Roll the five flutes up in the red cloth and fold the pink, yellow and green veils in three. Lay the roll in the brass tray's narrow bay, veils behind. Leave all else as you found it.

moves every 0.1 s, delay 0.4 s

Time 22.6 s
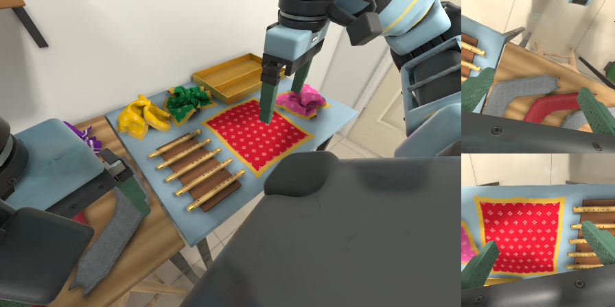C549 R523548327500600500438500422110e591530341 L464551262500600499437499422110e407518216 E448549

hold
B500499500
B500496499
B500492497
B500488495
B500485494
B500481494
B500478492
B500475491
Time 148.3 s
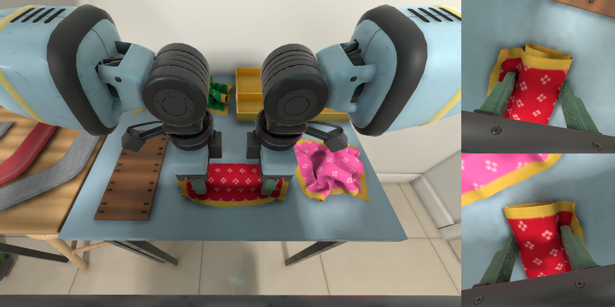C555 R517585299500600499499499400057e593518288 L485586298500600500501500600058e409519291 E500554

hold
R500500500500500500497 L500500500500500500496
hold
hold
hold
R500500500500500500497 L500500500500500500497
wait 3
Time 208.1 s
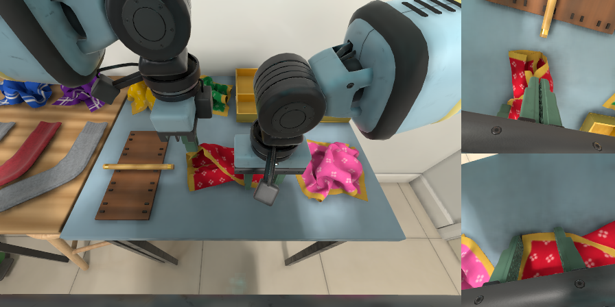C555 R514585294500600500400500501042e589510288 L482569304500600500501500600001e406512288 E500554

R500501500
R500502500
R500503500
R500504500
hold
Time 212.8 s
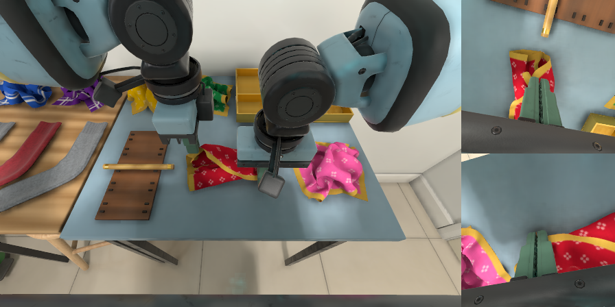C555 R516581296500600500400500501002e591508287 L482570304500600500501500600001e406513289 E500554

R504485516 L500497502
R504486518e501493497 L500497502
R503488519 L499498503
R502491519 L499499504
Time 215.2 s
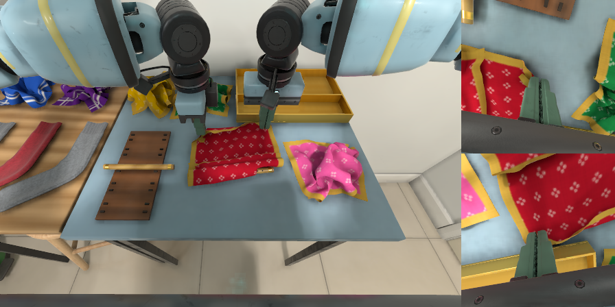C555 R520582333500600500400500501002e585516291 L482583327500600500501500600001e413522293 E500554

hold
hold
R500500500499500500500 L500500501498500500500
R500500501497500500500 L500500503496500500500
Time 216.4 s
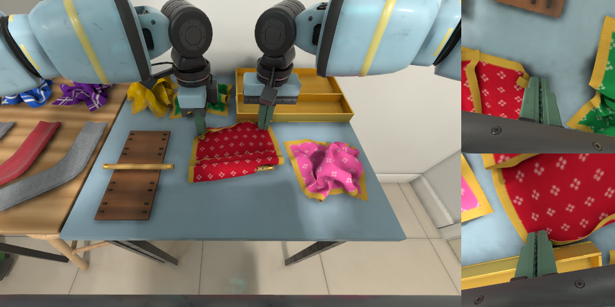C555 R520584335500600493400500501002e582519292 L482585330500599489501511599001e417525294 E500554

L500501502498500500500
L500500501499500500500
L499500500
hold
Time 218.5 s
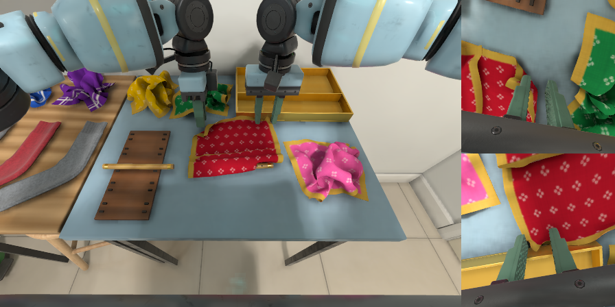C555 R521581336500599486400499497030e580519293 L482583335500597478501522597020e424526296 E500554

R501489498499489502500 L501490499495501500500
R500494499499494501500 L500495499
L500497500
hold
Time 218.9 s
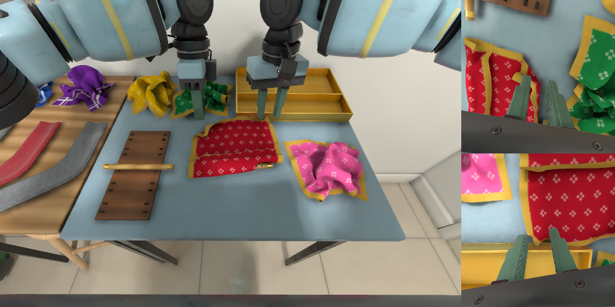C555 R522576335500599484403496477030e580518292 L481578335500595470501530595020e428524296 E500554

R500501500500500500500
R500501500500499500500
R500500499499496501500
R501500497497492502500
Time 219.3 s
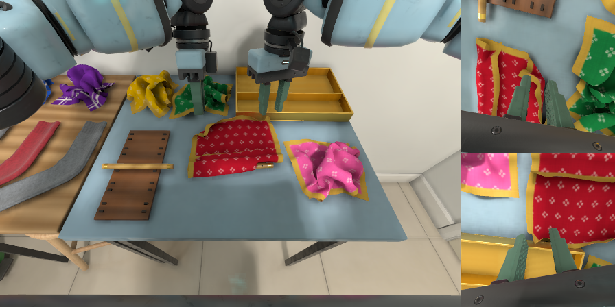C555 R522572335500599483406494467030e580516292 L482575335499594466501534594020e431524296 E500554

R501500496496489503500 L500500499499500500500
R501500496496488504500 L500499498498500500500
R501500496496487504500 L500499498
R502500495496485504500 L499499498498499500500
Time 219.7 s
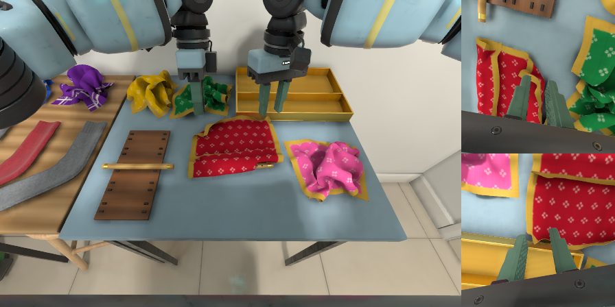C555 R522572334499598481408492462030e580516292 L482575335499594466501534594020e431524296 E500554

R502500494495484505500 L499499497
R502500493495484505500e501504500 L500499496498500500500
R502500493495483505500e498502501 L500499496497500500500
R502500493495483505500e498503501 L500500496497500500500
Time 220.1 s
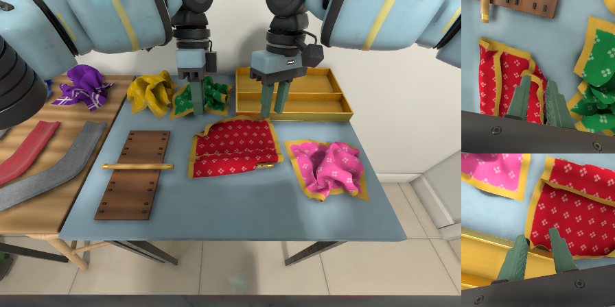C555 R523572333498597476416485447030e581518292 L482574334499593464501536593020e431524296 E500554

R501501493494484506500e499507501 L499500496498500500500
R502500492494484506500e498506502 L499499495498500500500
R502500492495484505500e498503501 L499499495497500500500
R502499492495485505500 L500500494497500500500
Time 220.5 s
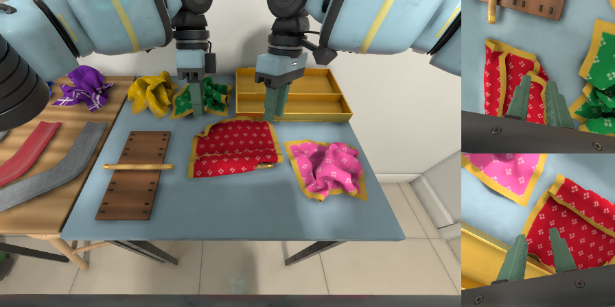C555 R524573330498595468434475430030e581521293 L481575333500592460500540592020e431524296 E500554

R502500492495486505500 L500500494497500500500
R502500492495487505500 L500500494497500500510
R501501492495489505500 L499500494497500500500
R501501492496490505500 L499501493497500500500
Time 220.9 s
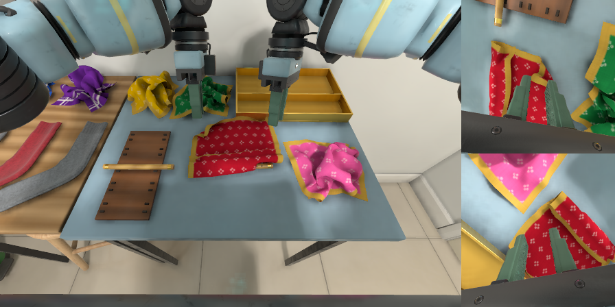C555 R524573327499592460455464419030e580523293 L481574331500590457500543590020e431525296 E500554

R502503491496491505500 L500502491496500500500
R502506490495492505500 L500503488496500500500
R501510489495492505500e504503499 L500505487496500500500
R500511489496492505500e502499500 L500506486496500500500
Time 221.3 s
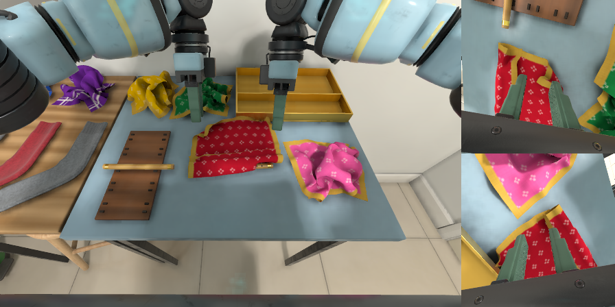C555 R525573323500588453473455415030e580525293 L481574328500588453500547588030e430526296 E500554

R501511489496493504500e504503499 L500507485496500500500
R501512490496494504500e503507500 L500507486496500500500
R500510492497495503500 L500506488496500500500e496502500
R500507494498497502500 L500503491497500500500
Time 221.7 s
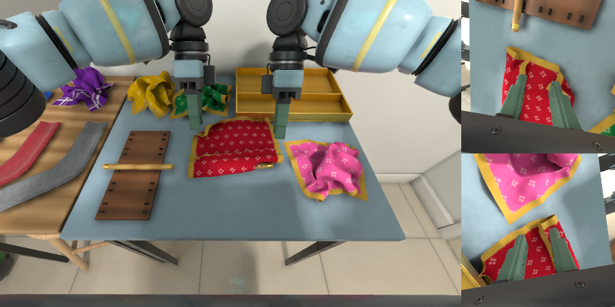C555 R526576319499585447488448416030e582527293 L481576323500586448500552586030e428528296 E500554

R500504496499498501500 L500502495
R500502499
hold
hold
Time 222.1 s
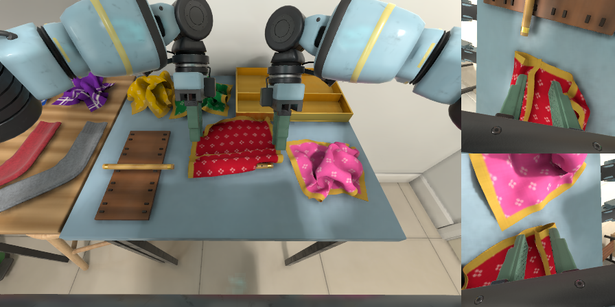C555 R526580315500582443498443418030e583529293 L481579317499582443500557582030e425530296 E500554

R500499501501500500500 L500500498505500500500
R500498501503500500500 L500500496510500500500
R499496501504501500500 L499499495513499500500
R499496501505501500500 L499500494515499500500
R498496502505500500500 L499500493517499500500
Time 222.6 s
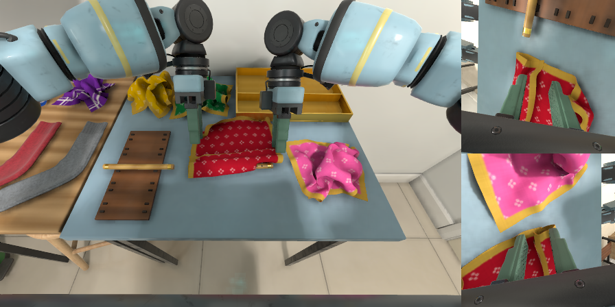C555 R526581314500582443500443418030e583530293 L481579316499582443500557582030e424530296 E500554

R498496502505500500500 L499500493517499500500
R498496502506500501500 L499500494516499500500e485487494
R498497502506500501500 L500500494515499501510
R498498502505500500500 L500500494512499501500
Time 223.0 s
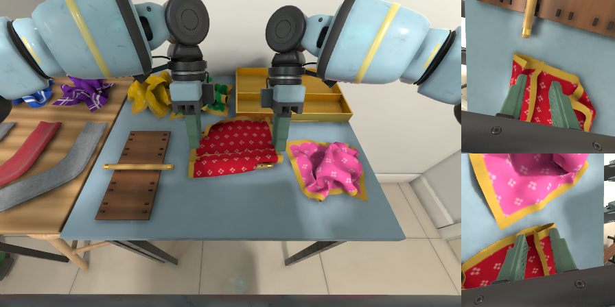C555 R526580315500585447499447415030e584528292 L481579314500591459500541591030e416527294 E500554

R497499501504500500500 L499501495509499500500
R496499501504500500500 L499503496507500500500
R496500501504500500500 L500505496505500500500
R495501500503500500500 L500507497504500500500
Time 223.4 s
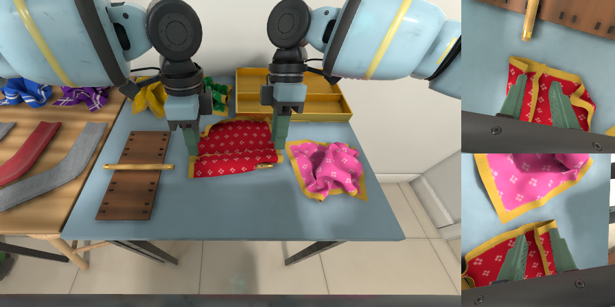C555 R525579316499589455499455411030e586526292 L480580312500598482498518598032e409522292 E500554

R493501500503500500500 L500510497503500500500
R492501500503500500500 L500511497503500500500
R493501500503500500500 L500511497503500500500
R495501499503500500500 L500509498
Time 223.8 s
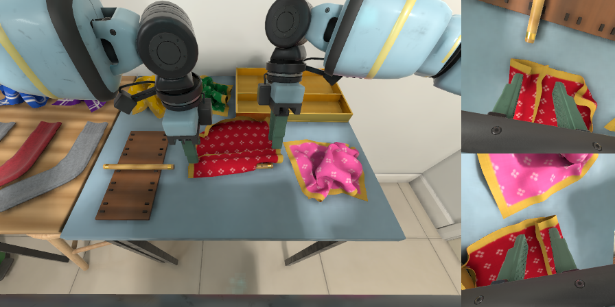C555 R523578316499592460499460408030e586525292 L480581310500600494498506600040e406521290 E500554

R496501499 L500507499501500500500
L500504500
hold
hold
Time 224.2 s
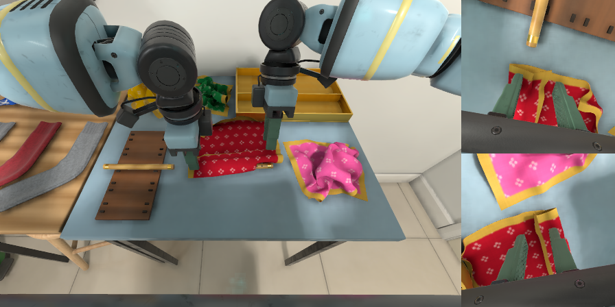C555 R520579316499593464499464407030e585525292 L480585308500600499498501600040e406522290 E500554

R500500500
hold
hold
hold
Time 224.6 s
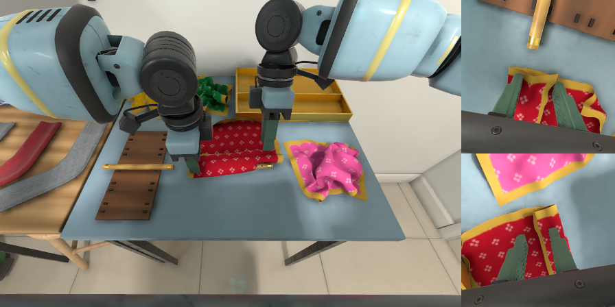C555 R519579316499594466499466406030e585525292 L480587308500600500498500600040e405523290 E500554

L500500500500500500490
L500500500500500500488
hold
hold
hold
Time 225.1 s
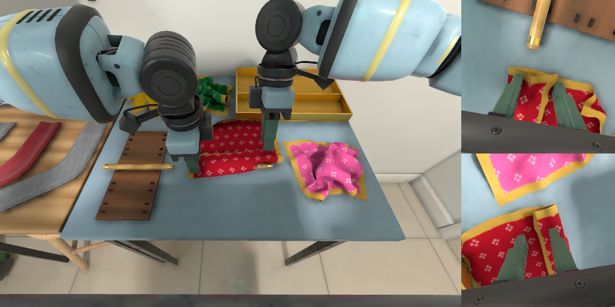C555 R519579316499594466499466406030e585525292 L480587308500600500498500600040e405523290 E500554

hold
hold
hold
hold
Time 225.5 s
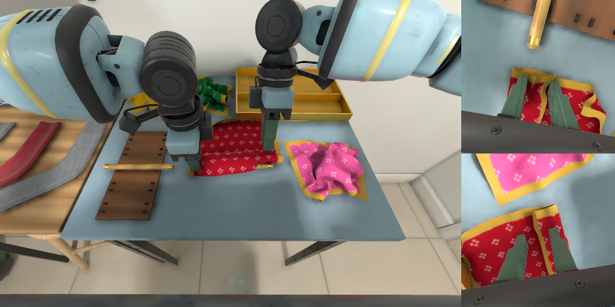C555 R519579316499594466499466406030e585525292 L480587308500600500498500600028e405523290 E500554

hold
hold
hold
hold
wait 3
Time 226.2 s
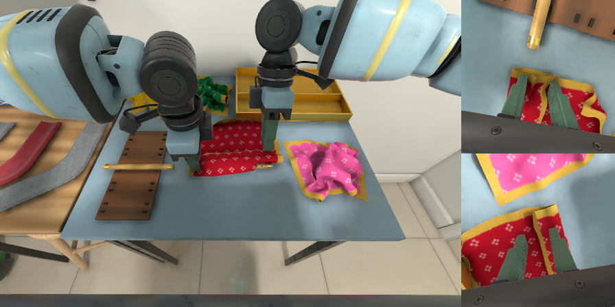C555 R519579316499594466499466406030e585525292 L480587308500600500498500600028e405523290 E500554

hold
hold
hold
hold
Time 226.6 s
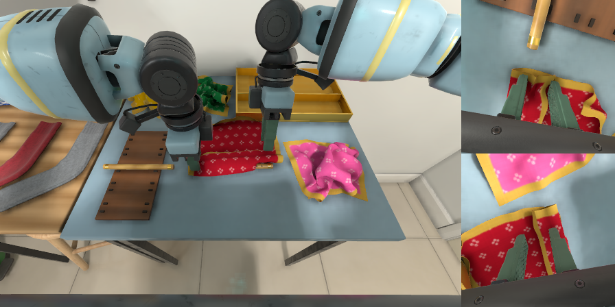C555 R519579316499594466499466406030e585525292 L480587308500600500498500600028e405523290 E500554

hold
hold
hold
hold
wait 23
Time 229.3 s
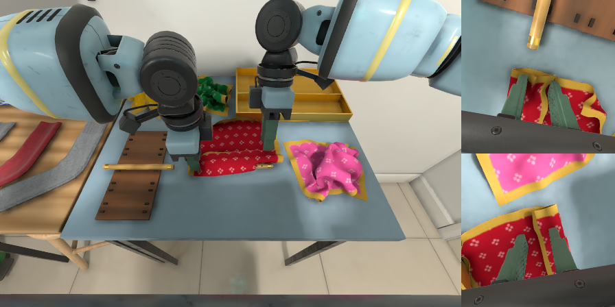C555 R519579316499594466499466406030e585525292 L480587308500600500498500600028e405523290 E500554

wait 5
L500500500500500500490
L500500500500500500490
L500500500500500500490
hold
L500500500500500500497
hold
hold
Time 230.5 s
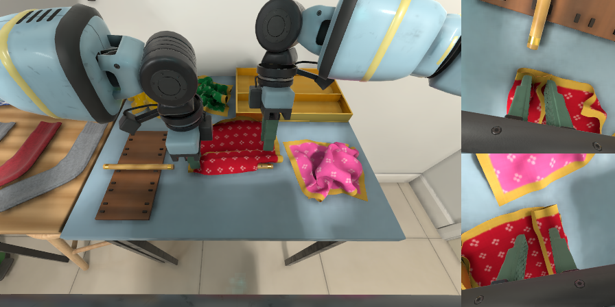C555 R519579316499594466499466406030e585525292 L480587308500600500498500600017e405523290 E500554

hold
L500500500500500500493
L500500500500500500493
L500500500500500500495
hold
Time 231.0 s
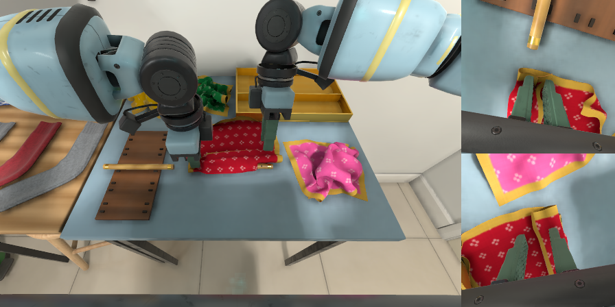C555 R519579316499594466499466406030e585525292 L480587308500600500498500600014e405523290 E500554

hold
hold
L500497500
L500494499
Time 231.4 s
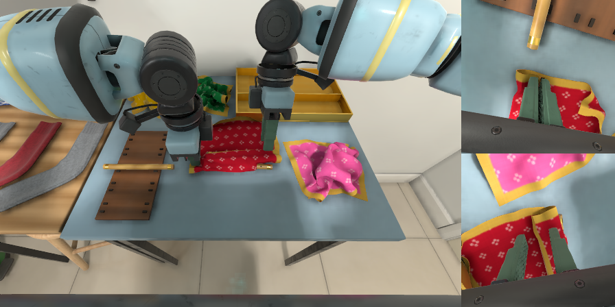C555 R519579316499594466499466406030e585525292 L480587308500600500498500600003e405523290 E500554

L500492498
L500490497
L500489497e498491498
L500490497
L500492496
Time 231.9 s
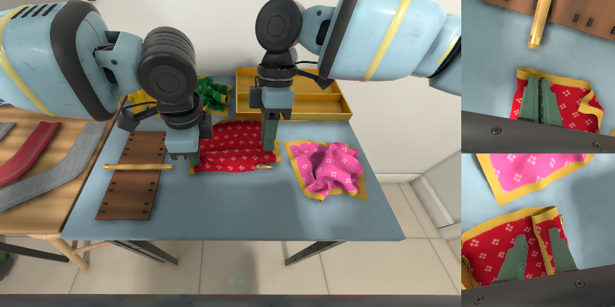C555 R519579316499594466499466406030e585525292 L480585308500600500498500600003e405523290 E500554

L500492495
L500492493
L500493492
L500493491
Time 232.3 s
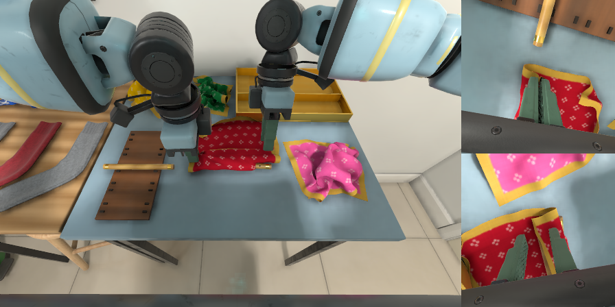C555 R519579316499594466499466406030e585525292 L480581306500600500498500600003e405520290 E500554

L500494491
L500495493
L500496494
hold
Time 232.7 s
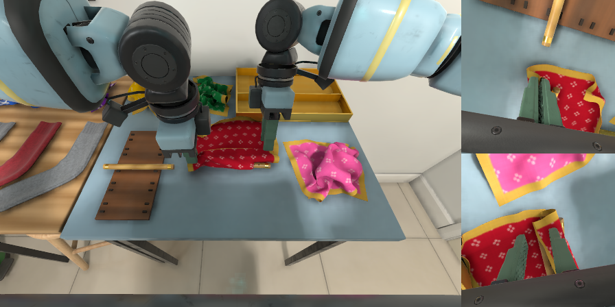C555 R519579316499594466499466406030e585525292 L480578303500600500498500600003e404518289 E500554

hold
hold
hold
hold
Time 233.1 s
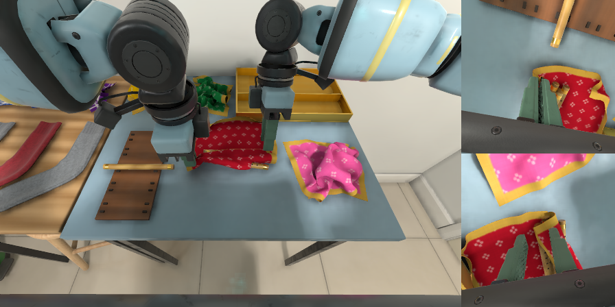C555 R519579316499594466499466406030e585525292 L480576300500600500498500600003e404517289 E500554

hold
R500502500
R501504501499500500500
R501505501498500500500
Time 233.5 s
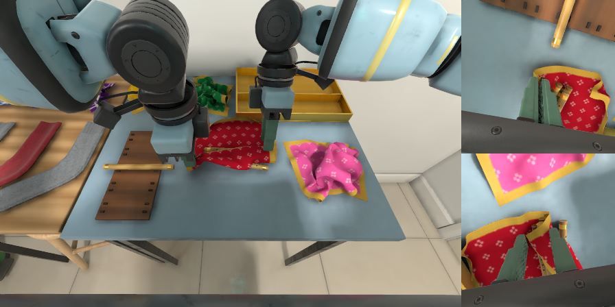C555 R519579316499594466499466406030e585525292 L480576300500600500498500600003e404517289 E500554

R501504500498500500500
hold
R501501499499500500500
R500501498
R500500496
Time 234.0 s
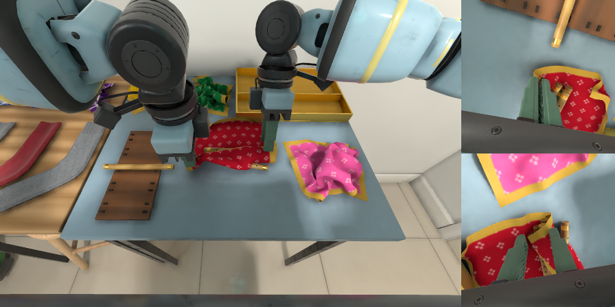C555 R519580316499593464499464407030e585526292 L480576300500600500498500600003e404517289 E500554

R500499495
R500499496
R500499497
R500498496501500500500
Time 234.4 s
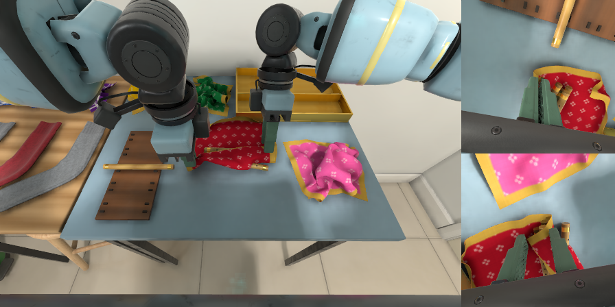C555 R520581316499593463499463407030e585526292 L480576300500600500498500600003e404517289 E500554

R500496496
R500495497502500500500e502493499
R500496498502500500500
R500496498
